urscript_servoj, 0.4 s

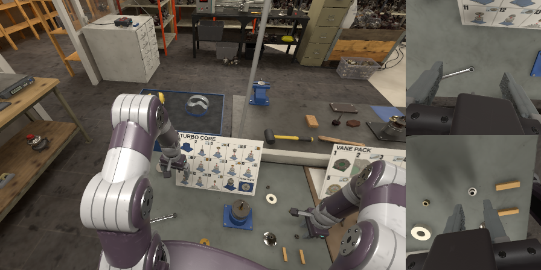R joints 22 35 46 89 1 10 58, 371 -316 971, 0 0 -100, -99 -16 0, 32. L joints 11 20 36 98 0 26 -12, 412 259 1094, 1 0 -100, 1 -100 0, 94. Torso joints 912. Base. Camera 20 22 1789, 67 19 -72, 28 -96 0
servoj([0.3919, 0.6114, 0.8058, 1.5507, 0.0160, 0.1720, 1.0062]) # right
rq_move(167) # right
servoj([0.1995, 0.3469, 0.6199, 1.7187, 0.0081, 0.4470, -0.2015]) # left
rq_move(0) # left
set_torso([0.912])
set_base([0.000, 0.000, 0.0000])

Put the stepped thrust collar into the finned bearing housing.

servoj([0.3869, 0.7144, 0.8219, 1.4796, 0.0064, 0.1123, 1.0380]) # right
servoj([0.1998, 0.3459, 0.6203, 1.7199, 0.0078, 0.4468, -0.2015]) # left
set_base([0.000, 0.000, -0.0001])
